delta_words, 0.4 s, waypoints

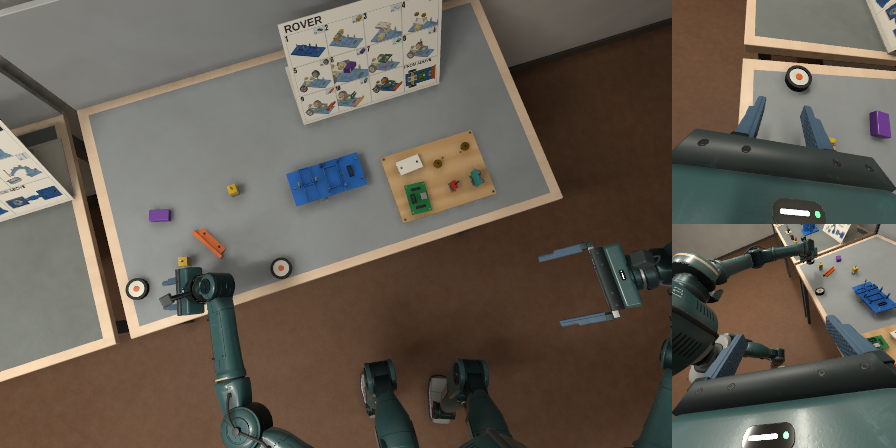R 411 819 19, -88 43 -23, -22 6 97, 110. L -422 1126 13, -77 64 -9, -11 0 99, 50. Base. Camera 2008, 0 99 17, 100 0 0

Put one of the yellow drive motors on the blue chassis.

R left 2 down 1 away 2 tipaway 0 L left 1 down 2 away 1 tipaway 0 B559533550
